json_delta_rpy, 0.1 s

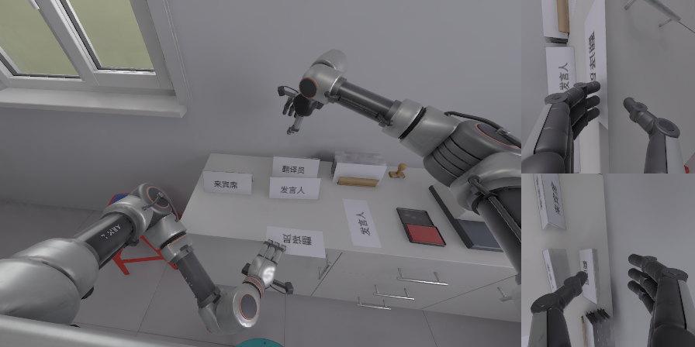R 772 -24 276, 37 32 -87, 92 1 39, 60, tips 0 -40 145, 23 38 146, 0 38 147, -23 38 147. L 403 -8 -1, 81 -33 -48, -48 9 -87, 34, tips 0 32 145, 23 -20 147, 0 -20 147, -23 -19 147. Base. Camera 130 9 646, 70 8 -71, 12 -99 0

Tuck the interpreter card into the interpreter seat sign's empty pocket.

{"left": {"position": {"x": 0.2, "y": 1.7, "z": 0.2}, "rotation": {"roll": -0.8, "pitch": -3.1, "yaw": -2.0}, "grip": 0.16, "thumb": {"thumb_x": 0.0, "thumb_y": -3.4, "thumb_z": 0.0}, "index": {"index_x": 0.0, "index_y": 1.6, "index_z": 0.1}, "middle": {"middle_x": 0.0, "middle_y": 1.4, "middle_z": 0.0}}}
